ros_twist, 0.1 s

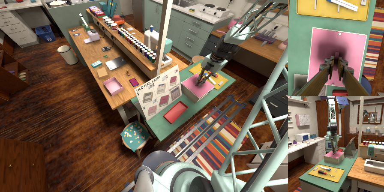R 774 102 926, 0 0 -100, -43 -90 0, 13. Base. Camera 41 245 1565, 48 27 -84, 50 -87 0

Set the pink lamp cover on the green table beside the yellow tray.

twist: {linear: {x: 0.000, y: 0.001, z: 0.030}, angular: {x: 0.00, y: 0.00, z: 0.00}}
gripper: {position: 0.000}
cmd_vel: {linear: {x: 0.000, y: 0.000}, angular: {z: 0.00}}
